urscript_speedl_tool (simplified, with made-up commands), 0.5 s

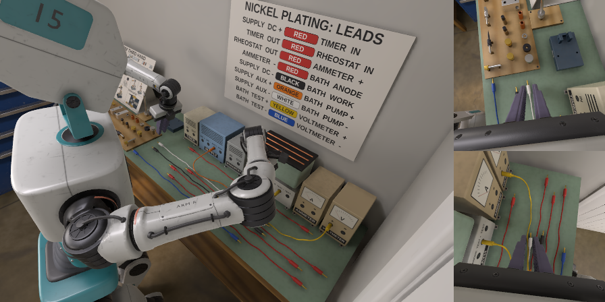R 187 691 572, 28 93 -24, -64 -1 -77, 16. L -247 689 977, -26 93 26, 71 0 70, 17. Base. Camera 778, 5 63 78, 100 -7 0

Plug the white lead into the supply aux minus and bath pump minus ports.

right: speedl(in_tool([0.005, 0.008, 0.014, -0.05, 0.00, 0.14]), a=5)
right: rq_move(223)
left: speedl(in_tool([0.015, -0.009, 0.019, 0.05, 0.01, -0.14]), a=5)
left: rq_move(222)
set_base([0.000, 0.000, 0.000])
